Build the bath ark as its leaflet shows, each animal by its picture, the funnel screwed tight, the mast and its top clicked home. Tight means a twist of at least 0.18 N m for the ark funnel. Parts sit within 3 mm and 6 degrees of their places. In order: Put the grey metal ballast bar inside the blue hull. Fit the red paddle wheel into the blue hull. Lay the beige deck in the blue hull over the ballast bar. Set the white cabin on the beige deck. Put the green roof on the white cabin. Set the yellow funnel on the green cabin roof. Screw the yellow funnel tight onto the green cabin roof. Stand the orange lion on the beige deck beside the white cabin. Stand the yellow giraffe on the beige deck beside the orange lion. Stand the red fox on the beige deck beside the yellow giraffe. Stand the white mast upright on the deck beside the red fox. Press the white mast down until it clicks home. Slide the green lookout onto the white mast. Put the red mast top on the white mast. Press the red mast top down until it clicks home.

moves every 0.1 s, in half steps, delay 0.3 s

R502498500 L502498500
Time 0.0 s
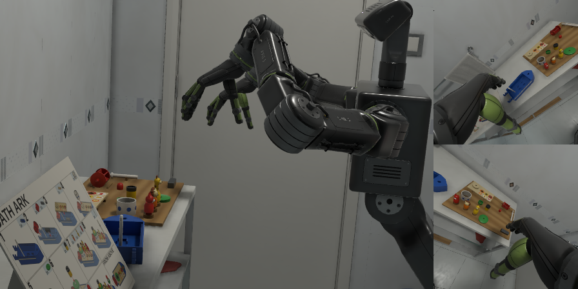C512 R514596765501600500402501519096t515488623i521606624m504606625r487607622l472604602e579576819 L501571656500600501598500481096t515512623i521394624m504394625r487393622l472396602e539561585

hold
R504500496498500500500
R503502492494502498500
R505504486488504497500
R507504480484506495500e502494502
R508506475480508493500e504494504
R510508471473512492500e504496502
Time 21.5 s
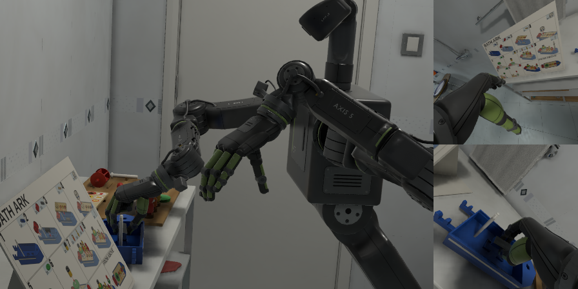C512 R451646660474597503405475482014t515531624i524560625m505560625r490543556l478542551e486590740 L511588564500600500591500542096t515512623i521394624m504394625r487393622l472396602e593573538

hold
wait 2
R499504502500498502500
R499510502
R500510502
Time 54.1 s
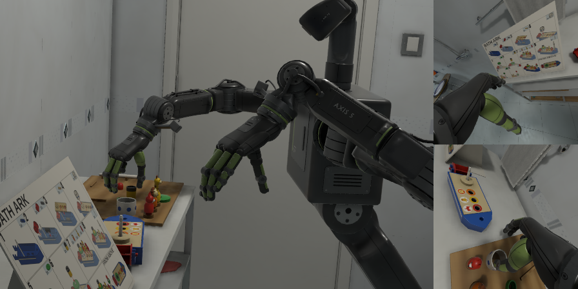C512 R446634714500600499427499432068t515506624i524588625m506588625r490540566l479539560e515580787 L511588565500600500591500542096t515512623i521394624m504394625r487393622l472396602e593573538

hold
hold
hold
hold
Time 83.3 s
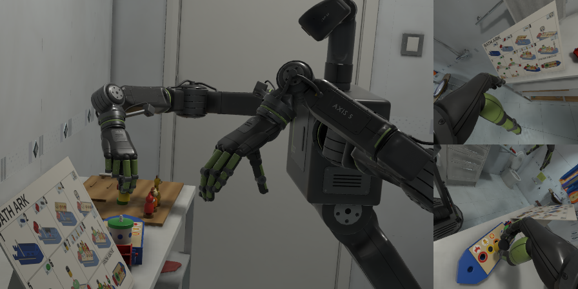C512 R451619658500600500557500418021t515529625i524565625m506565625r490543556l478542550e484577736 L511589564500600500591500542096t515512623i521394624m504394625r487393622l472396602e593573538

R505508453500476500500
R503512481500488502500
R503502495
hold
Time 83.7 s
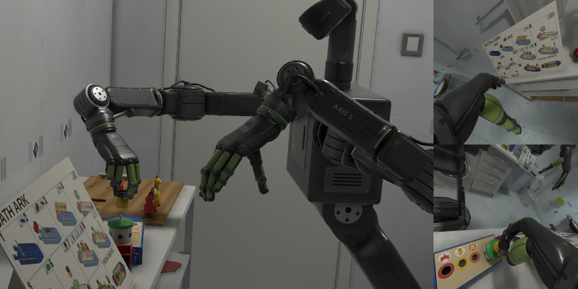C512 R452619644500600500574500433021t515529625i524565625m506565625r490543556l478542550e484575709 L511589564500600500591500542096t515512623i521394624m504394625r487393622l472396602e593573538

hold
hold
hold
hold
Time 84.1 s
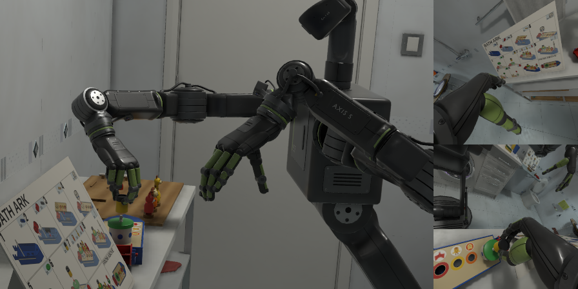C512 R452619643499600500575501434021t515529625i524565625m506565625r490543556l478542550e484575708 L511588565500600500591500542096t515512623i521394624m504394625r487393622l472396602e593573538

hold
R503498505
hold
hold
hold
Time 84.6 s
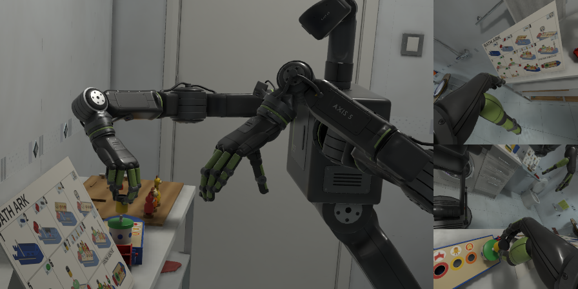C512 R452619643499600500575501434021t515529625i524565625m506565625r490543556l478542550e484575708 L511589564500600500591500542096t515512623i521394624m504394625r487393622l472396602e593573538

R501502504500500498500
R501508504
R501510506500500498500
R501510506
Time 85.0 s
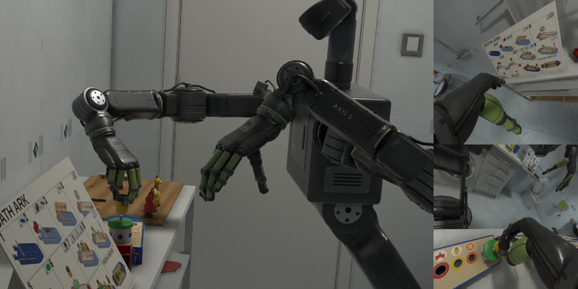C512 R452620643500600500575500434021t515529625i524565625m506565625r490543556l478542550e484575708 L511589564500600500591500542096t515512623i521394624m504394625r487393622l472396602e593573538

R501510504
R502512501
R502508501
hold
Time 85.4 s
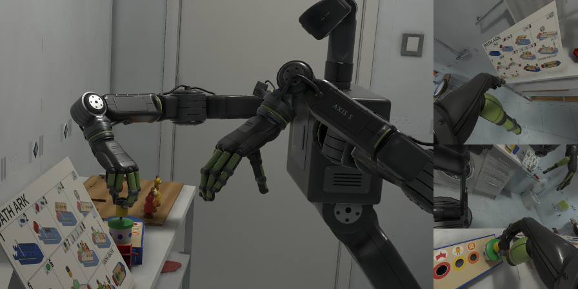C512 R452623644501600500575499434021t515529625i524565625m506565625r490543556l478542550e484576708 L511588564500600500591500542096t515512623i521394624m504394625r487393622l472396602e593573538

R503502503t503518494
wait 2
R503500503502524500500
R503500503502554500500
R501500506500578500500e491506605
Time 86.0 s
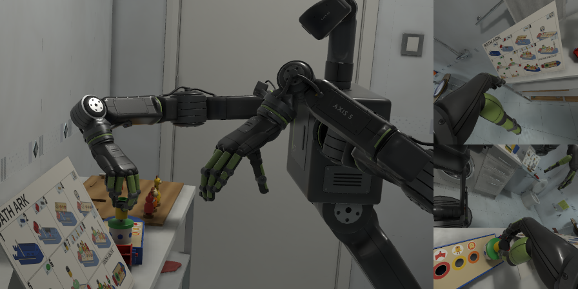C512 R452623644501600500575499434021t515529624i524565625m506565625r490543556l478542550e485577708 L511589564500600500591500542096t515512623i521394624m504394625r487393622l472396602e593573538

R503500505500594500500 Le504494501
R503498503500594498500e505472596
R503498503498588499500
R502498501498582500500
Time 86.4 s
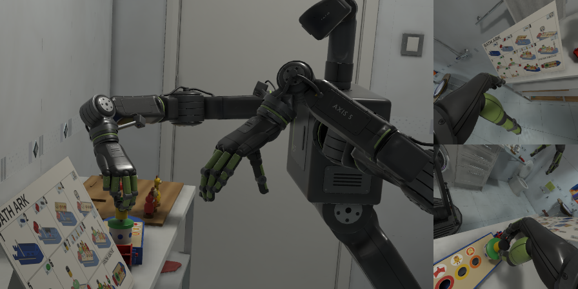C512 R452624644501600501532501405021t515529624i524565625m506565625r490543556l478542550e483577727 L511589565500600500591500542096t515512623i521394624m504394625r487393622l472396602e593573538

R504498501500576500500e506444523
R504498501500572500500
R504498501500570498500
R504500501500574498500e499490488
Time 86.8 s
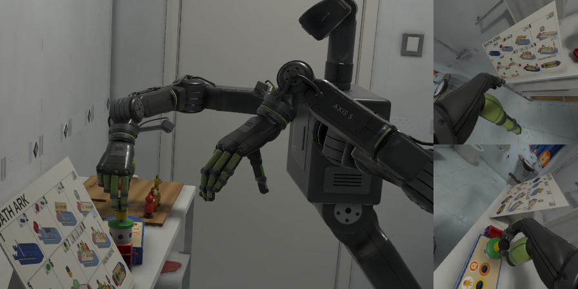C512 R452624644501600500478500402021t515529624i524565625m506565625r490543556l478542550e484568738 L511588564500600500591500542096t515512623i521394624m504394625r487393622l472396602e593573538

R504500499500580500500e493532481 Le505494503
R504500499500588500500e490548467
R502500500500598498500 Le502498501
R502500500500608498500
